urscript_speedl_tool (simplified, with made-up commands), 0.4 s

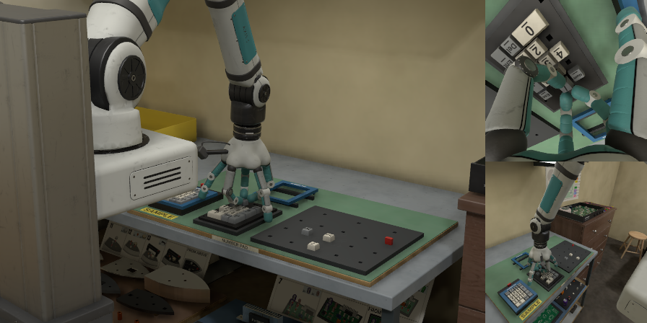R 2 599 1661, -5 100 4, 62 0 78, 15, tips 0 -15 133, 91 -30 145, 9 13 133, -9 13 133, -89 -29 145. Base. Camera 640, 0 29 96, 100 0 0

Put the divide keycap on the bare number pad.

speedl(in_tool([0.000, -0.001, 0.017, -0.01, 0.04, 0.00]), a=5)
rq_move(255)
set_thumb([0.000, 0.000, 0.000])
set_index([0.000, 0.000, 0.000])
set_middle([0.000, 0.000, 0.000])
set_ring([0.000, 0.000, 0.000])
set_little([0.000, 0.000, 0.000])
set_base([0.000, 0.000, 0.000])
